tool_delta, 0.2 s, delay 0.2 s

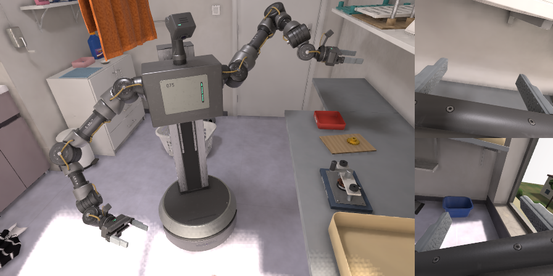R -333 808 549, 91 7 -40, -34 -41 -84, 110. L 624 321 1043, 96 10 -25, -25 0 -97, 110. Base. Camera 1514, -4 56 83, 100 7 0

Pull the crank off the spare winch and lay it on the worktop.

R500500500 L500500500500500500500 B459505357
